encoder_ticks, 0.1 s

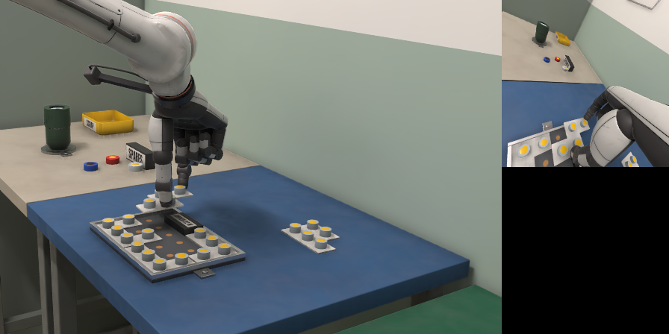R joints 4 0 116 28 52 -86, 566 82 66, 0 3 -100, 74 68 2, 43, tips 21 22 177, 21 109 178, 9 63 91, -14 61 82, -31 59 74. Torso joints 307. Base. Camera 28 -919 449, 54 79 -29, 83 -56 4
2098,2046,3373,2367,2638,1072,43,21,22,177,21,109,178,9,63,91,-14,61,82,-31,59,74,307,0,0,2048

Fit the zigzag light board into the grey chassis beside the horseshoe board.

2110,2031,3403,2368,2662,1026,28,22,28,177,22,102,178,9,63,92,-15,60,82,-30,58,75,307,0,0,2048
